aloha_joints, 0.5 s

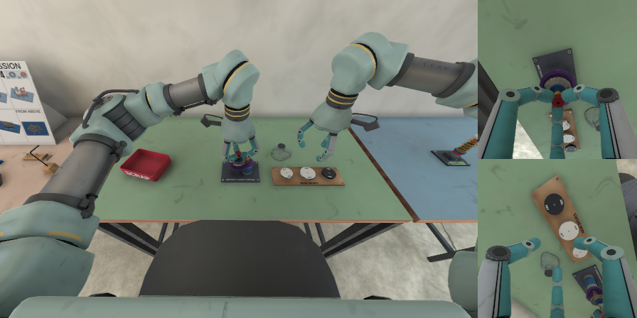R joints 108 47 -96 110 -114 114 84, 458 -235 109, 0 0 -100, -50 86 0, 61, tips 0 -39 146, 33 19 147, -33 19 147. L joints 89 14 -73 102 -138 134 56, 445 5 85, 0 -1 -100, 96 29 0, 13, tips 0 15 132, 12 -7 132, -12 -7 132. Torso joints 261. Base. Head 0 48. Camera 105 0 455, 66 1 -75, 1 -100 0
[1.546, 0.236, -1.282, 1.779, -2.405, 2.331, 0.973, 0.09, 0.000, 0.015, 0.132, 0.012, -0.007, 0.132, -0.012, -0.007, 0.132, 1.889, 0.825, -1.678, 1.912, -1.981, 1.983, 1.471, 0.43, 0.000, -0.039, 0.146, 0.033, 0.019, 0.147, -0.033, 0.019, 0.147, 0.261, 0.000, 0.000, 0.000, 0.008, 0.840]

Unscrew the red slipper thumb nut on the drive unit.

[1.536, 0.229, -1.267, 1.771, -2.441, 2.368, 2.146, 0.00, 0.000, 0.008, 0.128, 0.001, -0.002, 0.125, -0.003, 0.001, 0.124, 1.888, 0.824, -1.678, 1.911, -1.981, 1.982, 1.471, 0.43, 0.000, -0.040, 0.147, 0.033, 0.019, 0.147, -0.034, 0.019, 0.147, 0.262, 0.000, 0.000, 0.000, 0.008, 0.840]
